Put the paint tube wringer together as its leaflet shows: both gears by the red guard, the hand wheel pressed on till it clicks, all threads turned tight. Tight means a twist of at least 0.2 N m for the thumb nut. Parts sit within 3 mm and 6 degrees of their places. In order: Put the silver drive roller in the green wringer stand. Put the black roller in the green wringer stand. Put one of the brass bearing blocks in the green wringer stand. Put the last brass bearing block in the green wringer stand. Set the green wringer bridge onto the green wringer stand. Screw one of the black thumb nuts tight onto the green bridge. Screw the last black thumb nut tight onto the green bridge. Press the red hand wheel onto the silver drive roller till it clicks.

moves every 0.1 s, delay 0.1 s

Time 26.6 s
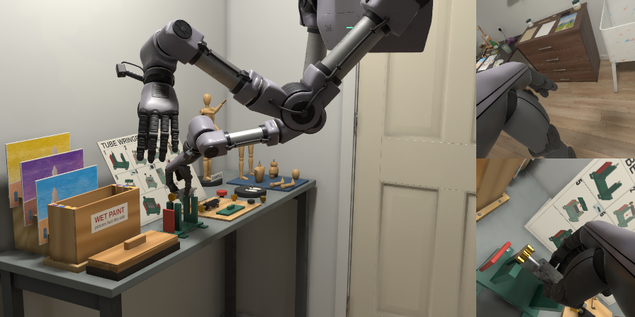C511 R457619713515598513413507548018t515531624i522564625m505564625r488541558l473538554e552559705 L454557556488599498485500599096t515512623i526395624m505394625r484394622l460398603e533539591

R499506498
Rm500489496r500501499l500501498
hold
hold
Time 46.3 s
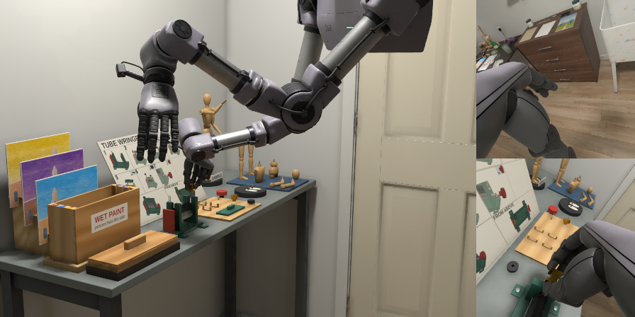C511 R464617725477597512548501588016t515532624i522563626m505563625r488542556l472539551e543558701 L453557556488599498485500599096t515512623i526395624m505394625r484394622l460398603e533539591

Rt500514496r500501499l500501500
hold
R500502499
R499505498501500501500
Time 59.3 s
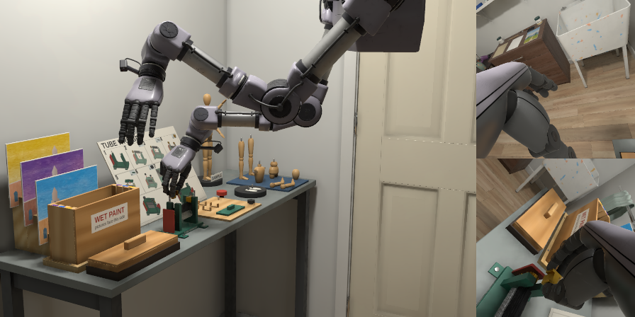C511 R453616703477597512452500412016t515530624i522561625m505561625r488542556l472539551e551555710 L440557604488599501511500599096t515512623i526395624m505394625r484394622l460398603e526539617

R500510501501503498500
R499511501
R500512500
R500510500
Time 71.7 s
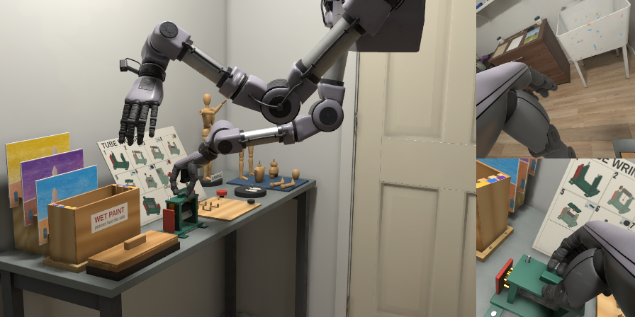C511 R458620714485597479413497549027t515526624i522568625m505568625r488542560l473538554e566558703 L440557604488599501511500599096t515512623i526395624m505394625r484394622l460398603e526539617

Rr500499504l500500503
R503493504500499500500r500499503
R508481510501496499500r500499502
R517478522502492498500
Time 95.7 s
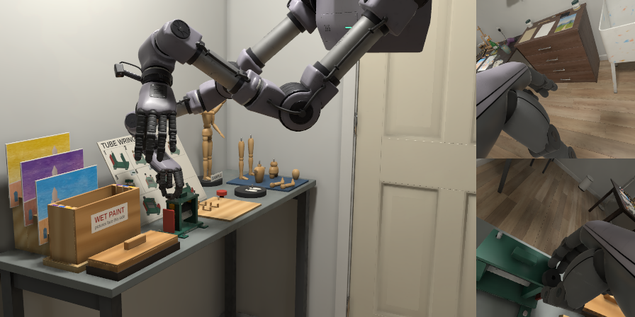C511 R449619706499600499581500441028t515525624i522568625m505568625r489540566l473538559e494531703 L452557556488599498485500599096t515512623i526395624m505394625r484394622l460398603e532539590

hold
R502501499
hold
Rt500501500
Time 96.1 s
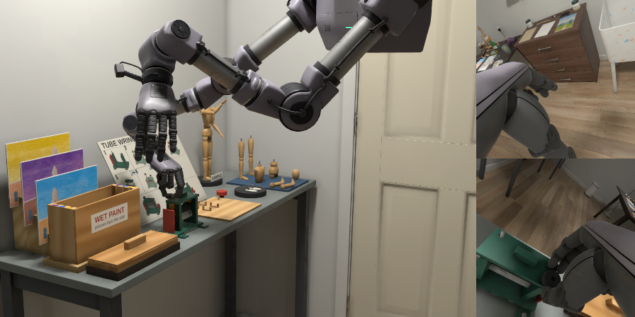C511 R450619706500600500583500444028t515525624i522568625m505568625r489540566l473538559e492529702 L453557556488599498485500599096t515512623i526395624m505394625r484394622l460398603e532539590

Ri500498500m500499500
Rt500504500i500495500m500495500
Rt500504500
Rt500499500i499495500m500495500
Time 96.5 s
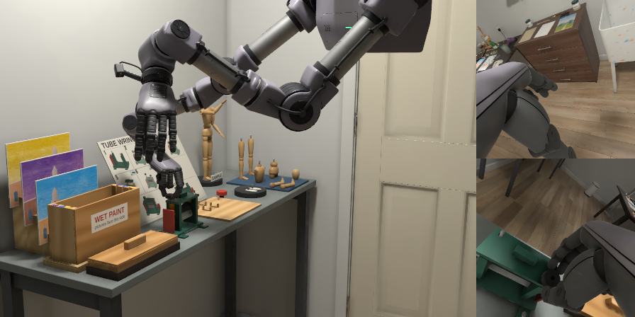C511 R449619706500600500583500444024t515526624i522565625m505565625r489540566l473538559e492529702 L452557556488599498485500599096t515512623i526395624m505394625r484394622l460398603e532539590

Ri499495500m500495500
Ri500499500m500495500
Rt501506499i500498499m500500499
Rt501513497i500495498m500498498r500500498l500500498
Rt502519495i499491497m500493496r500500497
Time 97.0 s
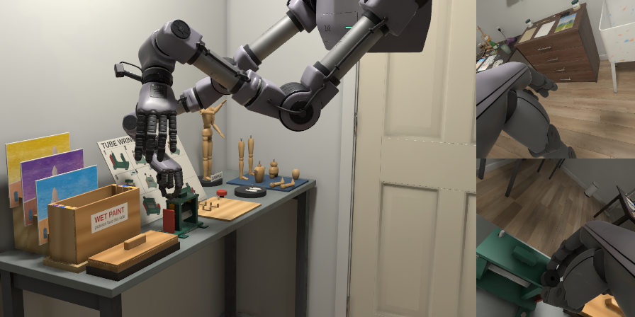C511 R449619706500600500583500444022t515525624i522562626m505561626r489540566l473538559e492529702 L453557556488599498485500599096t515512623i526395624m505394625r484394622l460398603e532539590

Rt502519495i499489497m500490496r500500497l500500497
R500500500500503500500i499489496r500500497
R499500500500516500500t501519495r500500497l500500498
R499500500500530500500r500500497l500500498
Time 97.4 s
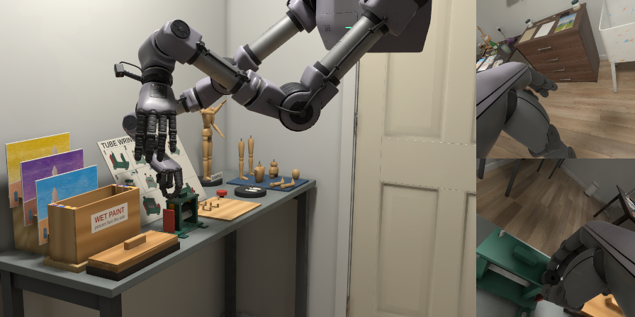C511 R449619706500600500582500443018t515528624i522561625m505561625r489540562l473538556e493530702 L453557556488599498485500599096t515512623i526395624m505394625r484394622l460398603e532539590

R500500500500538500500r500501497l500500498
R499500500500546501500
R499500501500555501500r500501497l500501498
R499500501499560501500
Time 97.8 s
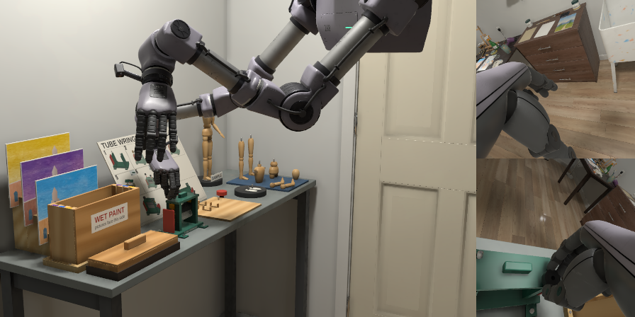C511 R449619706501600501543501410018t514528624i522561625m505561625r488541558l473538554e508541715 L453557556488599498485500599096t515512623i526395624m505394625r484394622l460398603e532539590

R499500501499561501500
R499500501499561501500r500501499l500501499
R499501501499561501500
R500500501500561501500
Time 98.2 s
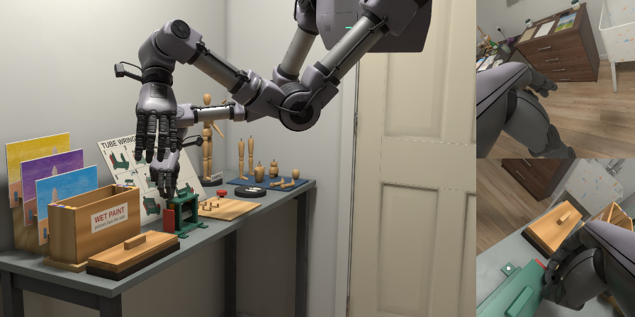C511 R449619706501600501460501408018t514528624i522561625m505562625r488542556l473539552e533549729 L453557556488599498485500599096t515512623i526395624m505394625r484394622l460398603e532539590

R500500502500558501500t503518494r500501500l500501499
R500501502501557501500
R500500502501559501500
R500500501501559501500
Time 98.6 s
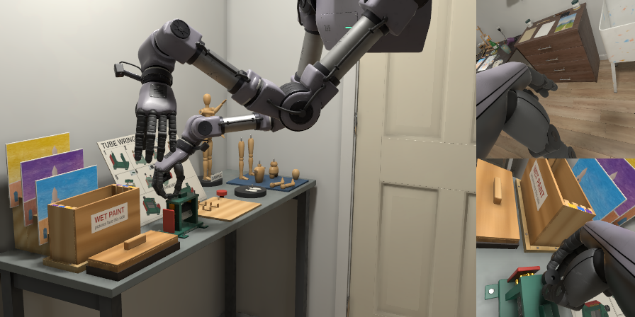C511 R449619706502600499405501470018t515528624i522562625m505562625r488543556l472540551e550555722 L453557556488599498485500599096t515512623i526395624m505394625r484394622l460398603e532539590

R501501501502561500500
R501500501502561500500
R501500501502561500500
R501500501502561500500
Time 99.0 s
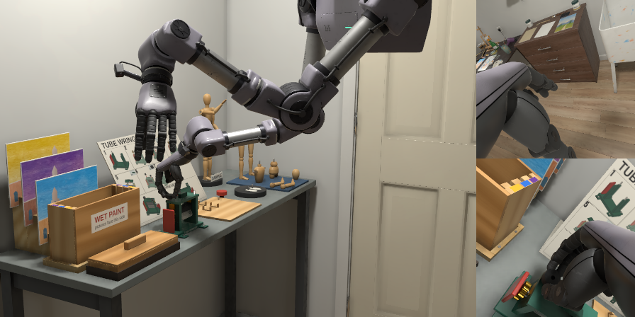C511 R449619706501600498415501552018t515528624i522562625m505562625r488543556l472540551e550559703 L452557556488599498485500599096t515512623i526395624m505394625r484394622l460398603e532539590

R501500501502561499500
R501500500501561499500
R501500500501560499500
R501500500501560498500
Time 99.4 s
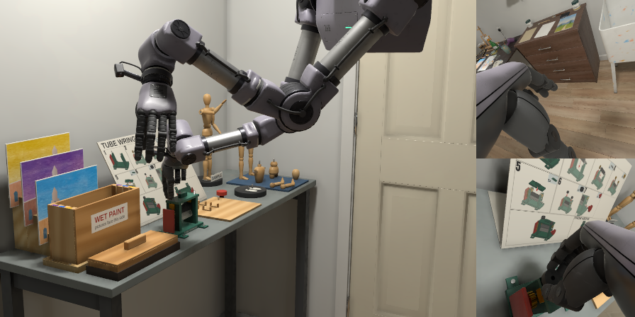C511 R449619707499600499486501599018t515528624i522561625m505561625r488543556l472540551e533556690 L452557556488599498485500599096t515512623i526395624m505394625r484394622l460398603e532539590

R501500500500561498500
R501500499500561498500
R501500499500559498500t502519494i499490497m500492497
R501499499500543499500
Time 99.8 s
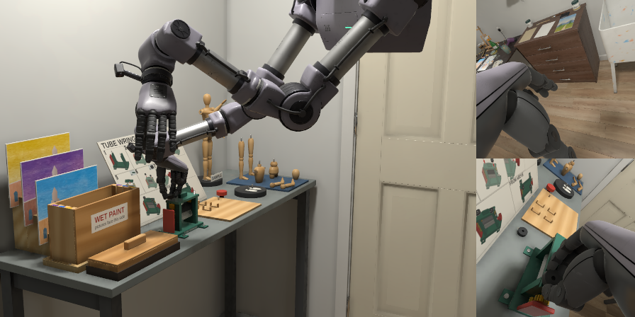C511 R449619707499600500567501575018t515528624i522561625m505561625r488543556l472540551e509544687 L453557556488599498485500599096t515512623i526395624m505394625r484394622l460398603e532539590

R501499499500520499500
Rt502518495m500490496
hold
Rt502517495i499491497m500491496
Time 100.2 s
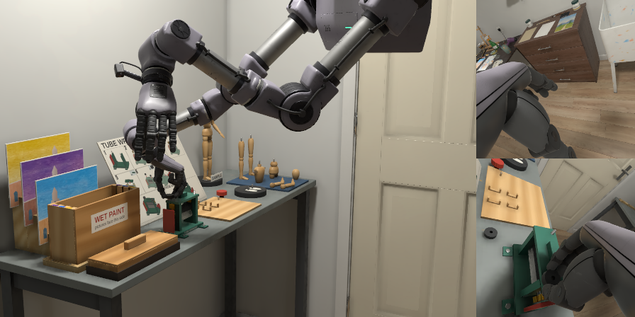C511 R449619707500600500590500544018t514528624i522561625m505562625r488543556l472540551e498535688 L452557556488599498485500599096t515512623i526395624m505394625r484394622l460398603e532539590

R500499500500498500500t501508498i500496499m500496499
R500498500500495500500t500501500i500501500m500501500
R500497500500478500500t500500499
R499496500500457500500t500500499i500501500m500501500
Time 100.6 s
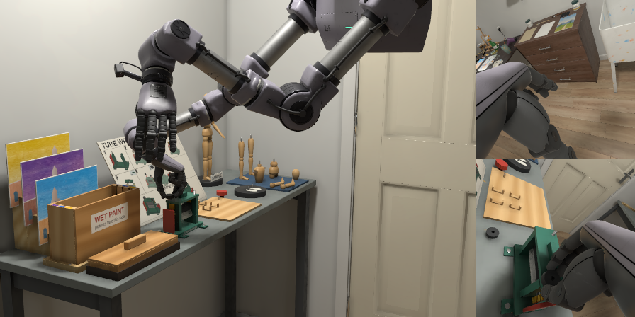C511 R449619707500600500587500550021t515527624i522563625m505563626r488543556l472540551e499536688 L453557556488599498485500599096t515512623i526395624m505394625r484394622l460398603e532539590

R500498499500445500500t500499500i500501500m500501500
R500499500500441500500t500498501i500501500m500502500
R499500500500440501500t500497500i500503499m500503499
R500500500500439501500t500499500
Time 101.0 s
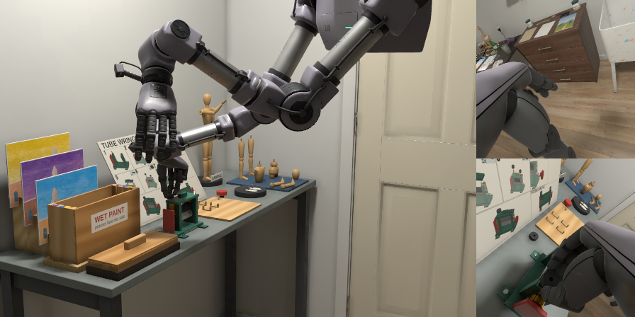C511 R449618707501600499526501597024t515525624i522564625m505565626r488543556l472540551e518550687 L452557556488599498485500599096t515512623i526395624m505394625r484394622l460398603e532539590

R501500500500440501500i500503500m500503500r500498504l500499504
R500500500500439501500t500501500r500499505l501498505
R500500500500440501500r500499505l501498506
R500500500500440501500i500501500r500499505l500499504
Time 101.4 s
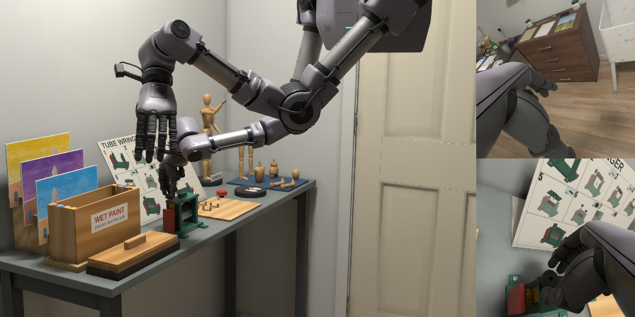C511 R449618706501600499444501583028t515525624i522568625m505568625r488542560l473538555e541558694 L453557556489599498485500599096t515512623i526395624m505394625r484394622l460398603e532539590

R500500500500439501500r500499504l500500503
R500500500499439501500r500499504l500500502
R500499500498441501500
R500499500498441501500
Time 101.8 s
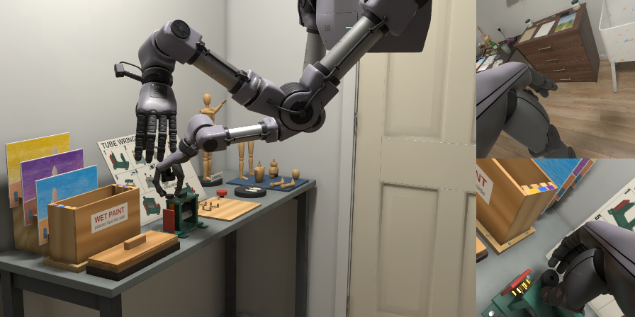C511 R449618706502600501401502511028t515525624i522569625m505568625r489540565l473538559e552558709 L453557556488599498485500599096t515512623i526395624m505394625r484394622l460398603e532539590

R500499500499443501500
R500499500499442501500
R500499501498443500500
R499499501498441499500
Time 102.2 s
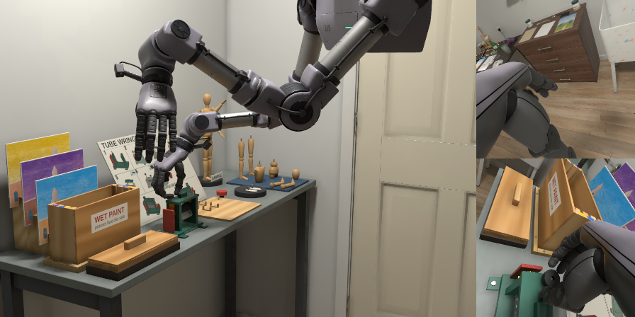C511 R449618706500600502425501434028t515525624i522569625m505568625r489540566l473538559e547553727 L453557556488599498485500599096t515512623i526395624m505394625r484394622l460398603e532539590

R499498501498440499500
R499498500498440500500
R500499500499440499500
R500499500499440499500
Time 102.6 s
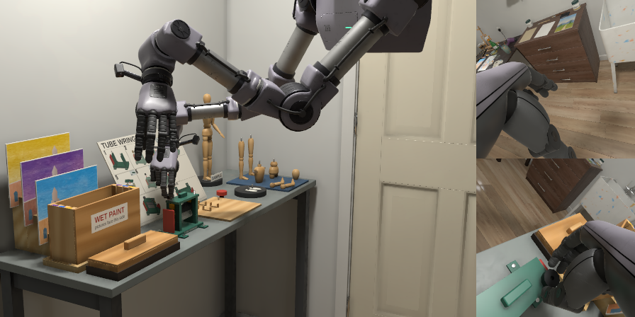C511 R449618707499600501500501400028t515525624i522569625m505568625r489540566l473538559e526547727 L453557556488599498485500599096t515512623i526395624m505394625r484394622l460398603e532539590

R499499499499446499500
R499500499500459499500
R501502499501467498500
R500503500501470499500
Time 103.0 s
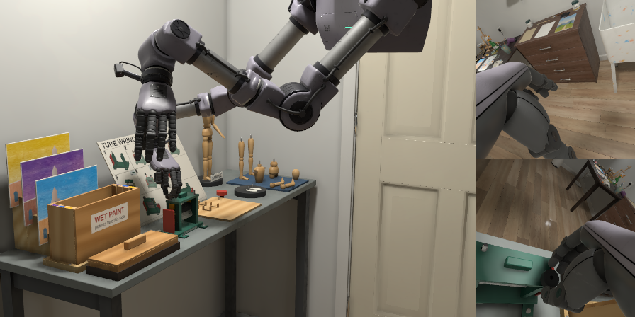C511 R449618707499600499564500423028t515525624i522569625m505568625r489540566l473538559e504539712 L452557556488599498485500599096t515512623i526395624m505394625r484394622l460398603e532539590

R499502499501476499500
R500500499501486499500
hold
hold
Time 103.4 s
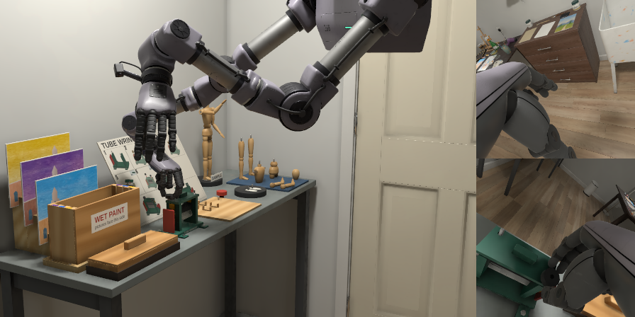C511 R449619706500600500583500444028t515525624i522569625m505568625r489540566l473538559e491528701 L452557556488599498485500599096t515512623i526395624m505394625r484394622l460398603e532539590

hold
Rt500501500i500498500m500497500
Rt500504500i500496500m500495500
Ri500496500m500495500
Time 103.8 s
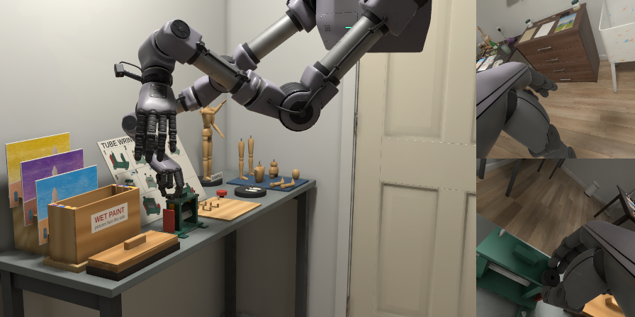C511 R449619706500600500583500444026t515526624i522568625m505567625r489540566l473538559e491528701 L453557556488599498485500599096t515512623i526395624m505394625r484394622l460398603e532539590

Ri500496500m500495500
Rt500498500i500496500m500495500
Rt501501500i500499500m500499500
Rt501510498i500497499m500497498r500500498l500500499
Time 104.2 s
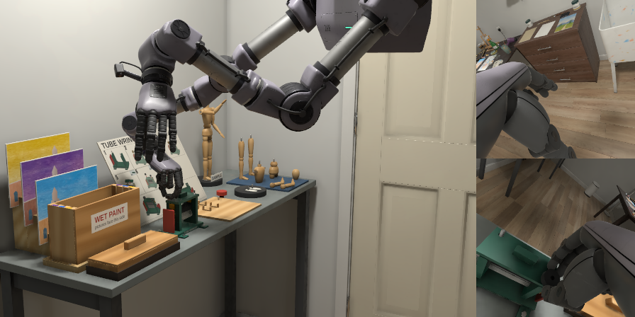C511 R449619706500600500583500444022t515526624i522564626m505562626r489540566l473538559e491528701 L453557556488599498485500599096t515512623i526395624m505394625r484394622l460398603e532539590

Rt502518496i500494498m500494497r500500497l500500497
R500501500500505500500t502520494i499491497m500492496r500500497
R500501500500519500500r500500497l500500498
R501500500500530500500t502519494i499489497m500491496r500500497l500500498
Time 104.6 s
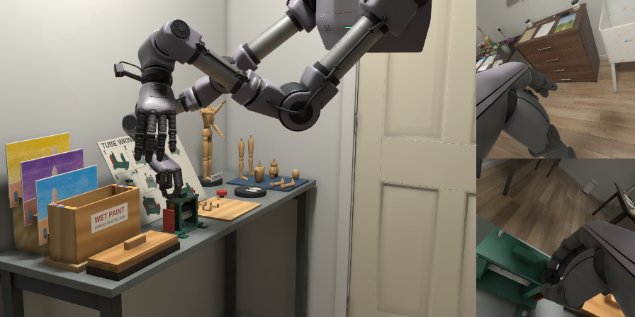C511 R449619706500600500580500439018t515529624i522564625m505561625r489540563l473538557e491528702 L452557556488599498485500599096t515512623i526395624m505394625r484394622l460398603e532539590

R501500500500535500500r500500497l500500498
R500501500500545500500t503519494r500500497l500500498
R500501500499554501500
R501500501499560501500r500501497l500501498
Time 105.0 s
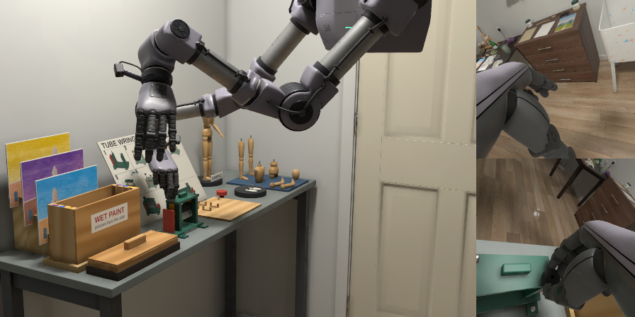C511 R449619706501600501533501406018t514529624i522563625m505561625r489540559l473538554e507541714 L452557556488599498485500599096t515512623i526395624m505394625r484394622l460398603e532539590

R500500500499561501500
R500501500499561501500
R500501500499561501500r500501499l500501498
R500500500500561501500
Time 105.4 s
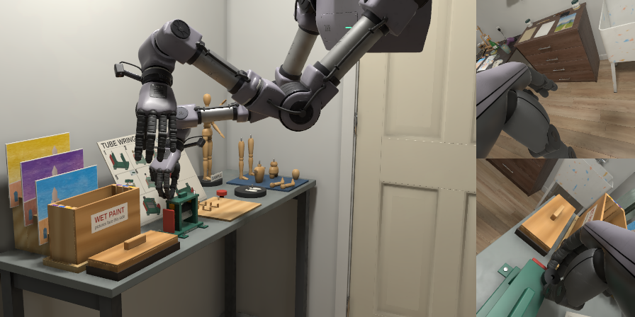C511 R449619706501600501450501413017t514530624i522563625m505561625r488541557l473539553e533549729 L453557556488599499485500599096t515512623i526395624m505394625r484394622l460398603e532539590

R500500500500559501500
R500501500500558501500
R500500500501557501500
R500500500502559501500
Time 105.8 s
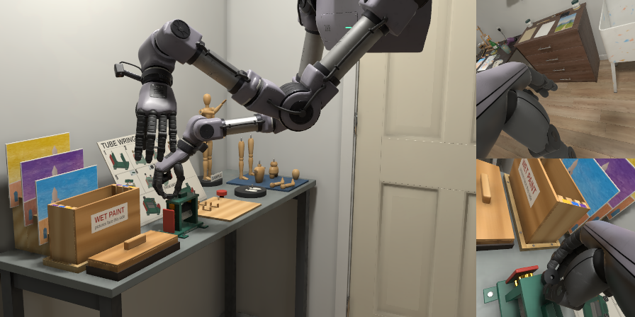C511 R449619707502600499402501481018t514529624i522563625m505561625r488542556l472540551e550555722 L453557556488599498485500599096t515512623i526395624m505394625r484394622l460398603e532539590

R500501500502559501500
R500501500502561500500
R500500500501561500500
R500500500501562500500
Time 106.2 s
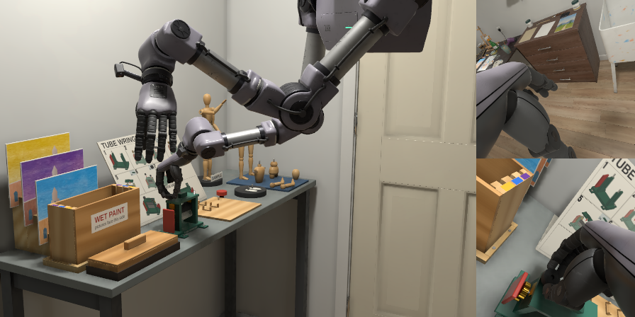C511 R449619707501600499420502560017t514529624i522563625m505561625r488542556l472540551e550559703 L453557556488599498485500599096t515512623i526395624m505394625r484394622l460398603e532539590

R500500500502562500500
R500500500502561499500
R500500500501560499500
R500500500501561499500
